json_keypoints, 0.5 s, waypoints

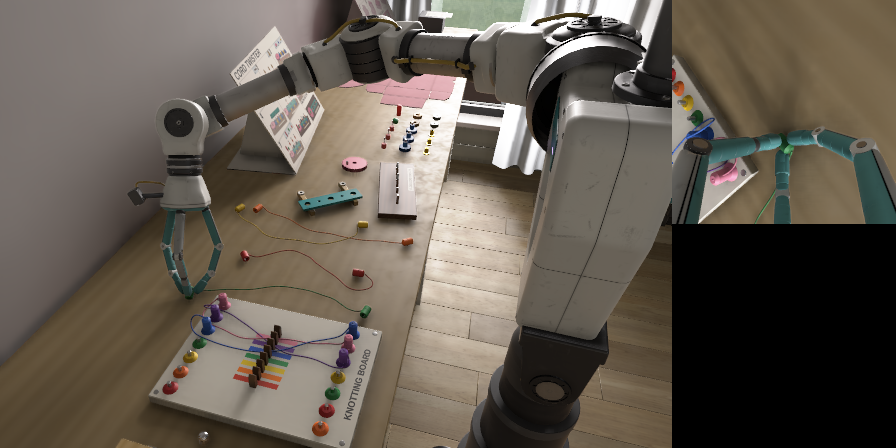R 592 -24 18, -15 42 -90, 31 -84 -44, 10, tips 0 -10 198, 11 4 199, -11 4 199. Base. Camera 114 502 645, 28 -76 -59, -93 -36 1
{"arm": {"points": [610.3, -73.8, 125.4, 587.2, -11.4, 24.5, 596.5, -36.3, 11.3], "thumb": [0.0, -10.1, 198.1], "index": [11.0, 4.2, 199.1], "middle": [-11.2, 4.1, 199.1]}, "base": [0.0, 0.0, 0.000]}

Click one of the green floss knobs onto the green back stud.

{"arm": {"points": [589.2, -14.1, 141.1, 585.0, -3.4, 21.2, 592.0, -22.2, 20.9], "thumb": [0.0, -7.7, 197.4], "index": [2.4, 1.6, 196.8], "middle": [-2.4, 1.6, 196.8]}, "base": [-0.3, 0.0, 0.000]}
